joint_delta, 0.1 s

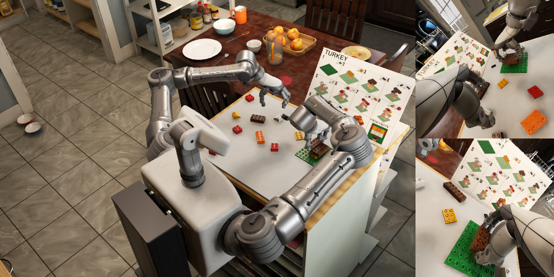R joints 100 21 -95 72 -111 60 -100, 684 111 67, 0 0 -100, 100 6 0, 58, tips 12 12 134, 26 86 136, 6 86 136, -11 46 60. L joints 60 77 -51 108 91 -57 1, 663 330 155, 0 0 -100, -74 67 0, 68, tips 12 -8 133, 26 -92 135, 7 -92 135, -11 -43 71. Torso joints 710. Base. Camera -313 -732 1291, 38 64 -67, 80 -59 -11

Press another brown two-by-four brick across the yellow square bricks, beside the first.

R500501500502499499502485t501527496i499486498m500487497r500500500 L500500500500500500500499t500500500i500500500m500500500r500500500 B500500500
